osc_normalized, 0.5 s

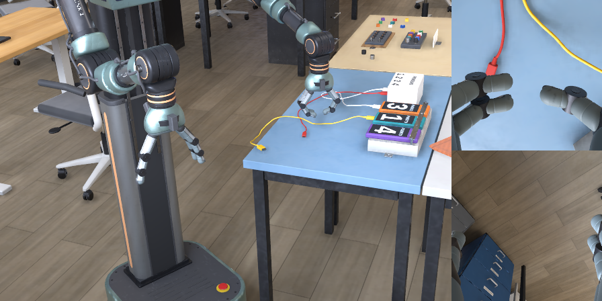R 544 -237 234, 0 0 -100, 0 100 0, 126, tips 0 -75 146, 12 74 147, -12 74 147. L 288 451 63, 0 0 -100, 46 89 0, 24, tips 0 21 129, 12 -21 130, -12 -20 130. Base. Camera 1574 -771 839, -74 49 -45, 58 81 -7

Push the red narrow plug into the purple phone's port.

[-0.001, -0.002, 0.000, 0.000, 0.000, 0.000, -1.00, 0.000, 0.000, 0.000, 0.000, 0.000, 0.000, 0.000, 0.000, 0.000, -0.142, -0.251, -0.153, 0.004, -0.001, -0.532, 0.61, 0.000, 0.000, 0.000, 0.000, 0.000, 0.000, 0.000, 0.000, 0.000, 0.000, 0.000, 0.000]
